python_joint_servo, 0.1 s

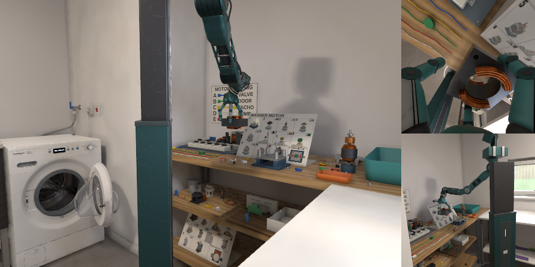R joints -63 44 55 41 -88 105, 255 522 229, -4 2 -100, 77 -63 -5, 116, tips 0 -58 153, 61 35 152, -61 35 152. Torso joints 841. Base. Camera -28 -919 296, 8 99 -10, 100 -8 0
arm.servo_j([-1.103, 0.766, 0.951, 0.724, -1.535, 1.834])
arm.gripper.move(0.116)
arm.move_thumb(0.000, -0.058, 0.153)
arm.move_index(0.061, 0.035, 0.152)
arm.move_middle(-0.061, 0.035, 0.152)
torso.move(0.841)
base.move(0.000, 0.000, 0.000)

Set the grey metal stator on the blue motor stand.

arm.servo_j([-1.035, 0.736, 1.063, 0.715, -1.633, 1.848])
arm.gripper.move(0.101)
arm.move_index(0.015, 0.009, 0.145)
arm.move_middle(-0.015, 0.008, 0.145)
